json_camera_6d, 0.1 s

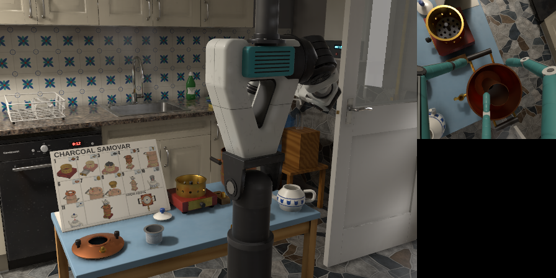R 94 -24 1813, -40 87 28, 35 -14 92, 84, tips 0 -48 199, 42 24 200, -42 24 199. Base. Camera 698, 1 -97 -25
{"arm": {"position": [0.094, -0.024, 1.813], "rotation": [-0.846, -0.469, 0.253, 0.354, -0.139, 0.925], "gripper": 0.084, "thumb": [0.000, -0.048, 0.199], "index": [0.042, 0.024, 0.200], "middle": [-0.042, 0.024, 0.199]}, "base": [0.000, 0.000, 0.000]}

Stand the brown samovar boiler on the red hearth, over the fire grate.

{"arm": {"position": [0.119, -0.028, 1.836], "rotation": [-0.872, -0.308, 0.381, 0.441, -0.155, 0.884], "gripper": 0.085, "thumb": [0.000, -0.048, 0.199], "index": [0.041, 0.024, 0.200], "middle": [-0.043, 0.025, 0.199]}, "base": [0.000, 0.000, 0.000]}
